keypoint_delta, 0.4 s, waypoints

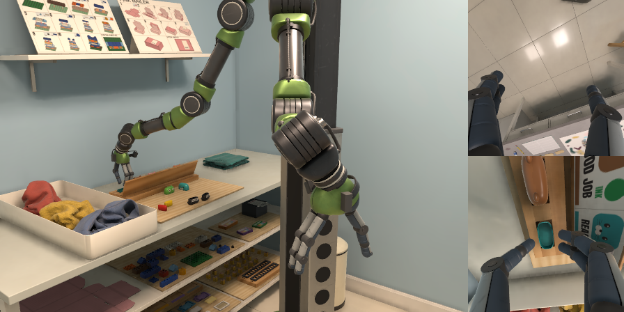R -510 552 1854, 2 100 -1, 76 -2 -65, 36, tips 0 -26 146, 12 27 146, -12 27 147. L 176 361 717, 0 100 0, 94 0 34, 126, tips 0 75 145, 12 -74 147, -12 -74 147. Base. Camera 632, 0 23 97, 100 1 0

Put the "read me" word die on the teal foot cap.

R565441498525501520471500475t500498500i500501500m500501500 L500500500501501499501500499 B500500500
